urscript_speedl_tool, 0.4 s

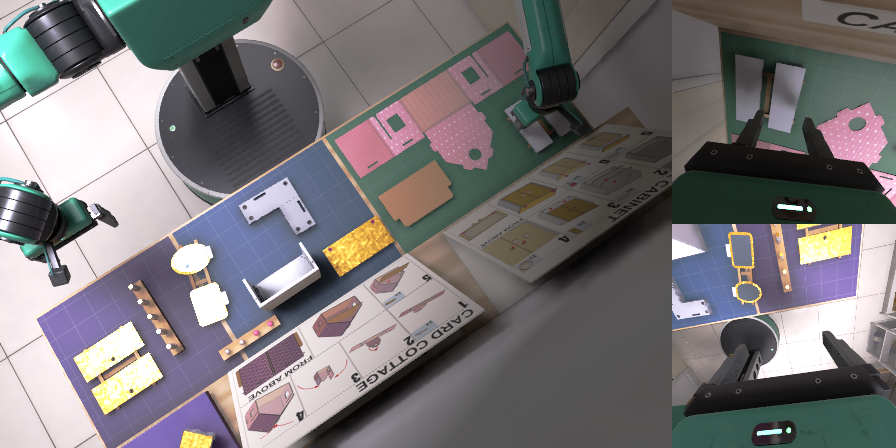R -461 1013 180, 0 100 0, -83 0 -55, 110. L 435 1214 495, 13 99 11, -83 17 -54, 57. Base. Camera 1288, 0 98 20, 100 0 0

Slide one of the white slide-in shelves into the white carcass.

speedl(in_tool([0.000, 0.000, 0.000, 0.00, 0.00, 0.00]), a=5) # right
rq_move(0) # right
speedl(in_tool([0.004, -0.029, 0.047, 0.01, 0.00, 0.00]), a=5) # left
rq_move(123) # left
set_base([0.000, 0.000, 0.000])
